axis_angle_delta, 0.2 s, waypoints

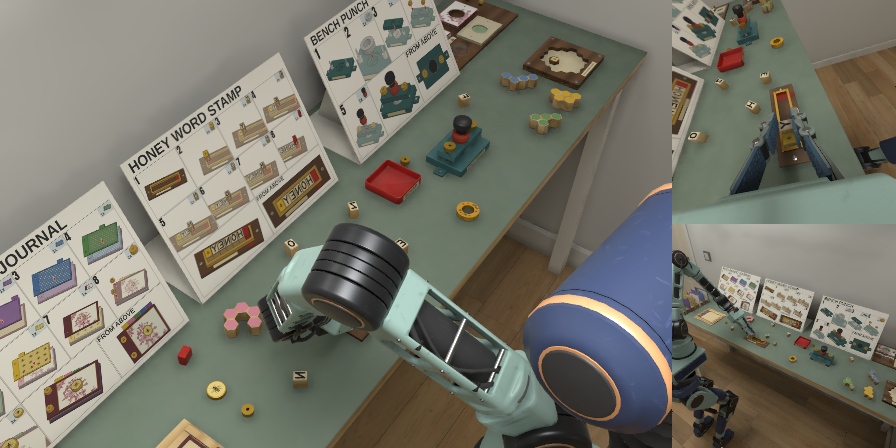R 411 -180 63, -1 -79 -62, -100 2 0, 23. Base. Camera -57 591 1175, 40 -57 -72, -82 -58 1

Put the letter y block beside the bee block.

position: 0.0 0.0 -0.6; rotation: 0.91 -0.27 0.31 0.1; gripper: 1.3
base: 0.0 0.0 0.0
